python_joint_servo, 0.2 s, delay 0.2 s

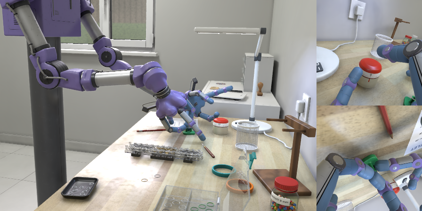R joints 17 -4 80 43 -83 -18, 694 -131 764, 43 36 -82, 63 53 57, 0, tips 0 -3 161, 116 0 177, 1 12 160, -116 0 177. L joints 29 -8 36 131 -51 31, 794 -20 833, 75 -66 6, -37 -34 86, 45, tips 0 32 179, 146 0 158, 0 -32 179, -145 0 158. Camera 840 -1340 1130, -21 95 -22, 98 22 2
right.servo_j([0.294, -0.063, 1.393, 0.747, -1.453, -0.312])
right.gripper.move(0.000)
right.move_thumb(0.000, -0.003, 0.161)
right.move_index(0.116, 0.000, 0.177)
right.move_middle(0.001, 0.012, 0.160)
right.move_ring(-0.116, 0.000, 0.177)
left.servo_j([0.513, -0.141, 0.622, 2.284, -0.888, 0.548])
left.gripper.move(0.045)
left.move_thumb(0.000, 0.032, 0.179)
left.move_index(0.146, 0.000, 0.158)
left.move_middle(0.000, -0.032, 0.179)
left.move_ring(-0.145, 0.000, 0.158)

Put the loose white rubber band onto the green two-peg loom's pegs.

right.servo_j([0.285, -0.070, 1.401, 0.742, -1.446, -0.315])
right.move_thumb(0.000, 0.000, 0.158)
right.move_index(0.118, 0.000, 0.176)
right.move_middle(0.000, 0.005, 0.156)
right.move_ring(-0.118, 0.000, 0.176)
left.servo_j([0.513, -0.140, 0.617, 2.284, -0.890, 0.532])
left.move_middle(0.000, -0.032, 0.178)
left.move_ring(-0.156, -0.002, 0.144)
